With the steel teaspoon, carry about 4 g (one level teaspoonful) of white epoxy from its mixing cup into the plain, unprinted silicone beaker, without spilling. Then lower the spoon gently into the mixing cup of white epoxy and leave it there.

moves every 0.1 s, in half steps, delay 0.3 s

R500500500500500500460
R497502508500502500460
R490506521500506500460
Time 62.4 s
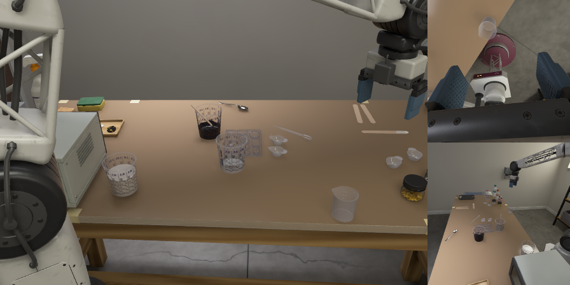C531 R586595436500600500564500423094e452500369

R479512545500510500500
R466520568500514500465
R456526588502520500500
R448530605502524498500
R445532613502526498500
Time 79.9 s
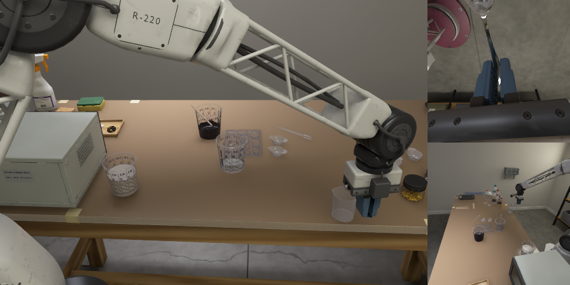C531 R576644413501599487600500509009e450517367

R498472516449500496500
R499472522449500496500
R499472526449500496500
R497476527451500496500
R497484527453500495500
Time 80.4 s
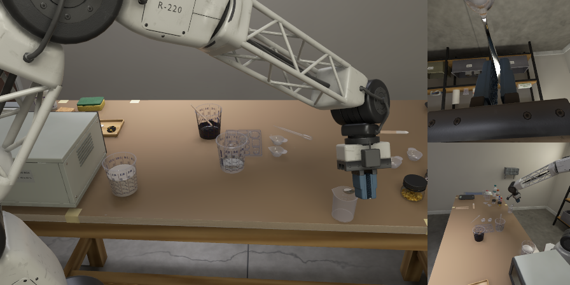C531 R575636417505582443600500509009e457517375

R497490527459500497500
R499496522468500498500
R498500516478500499500
R499504510486500500500
hold
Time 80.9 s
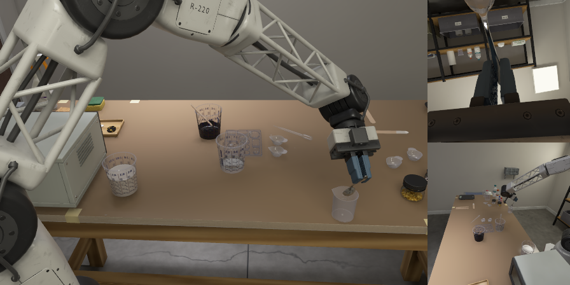C531 R575632424508554416600499509009e467520386

R500502502498500500500
R500500500
hold
hold
hold
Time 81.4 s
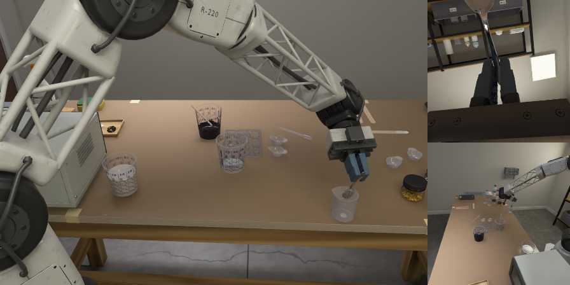C531 R575633425508548413600500509009e469521388

hold
hold
hold
hold
hold
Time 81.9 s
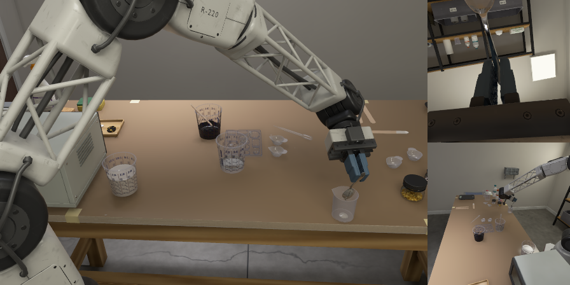C531 R575633425508549413600500509009e469521388

hold
hold
hold
hold
hold
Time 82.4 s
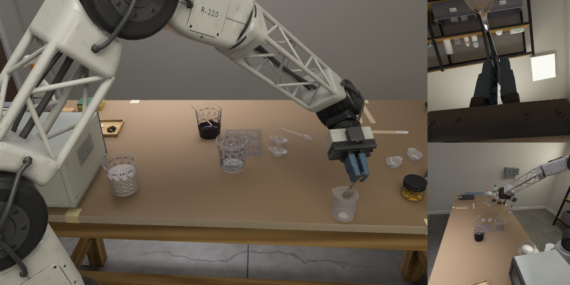C531 R575633425508549413600500509009e469521388

hold
hold
hold
hold
hold
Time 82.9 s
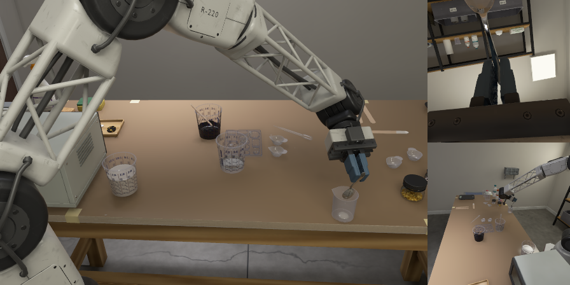C531 R575633425508549413600500509009e469521388

hold
hold
hold
hold
hold
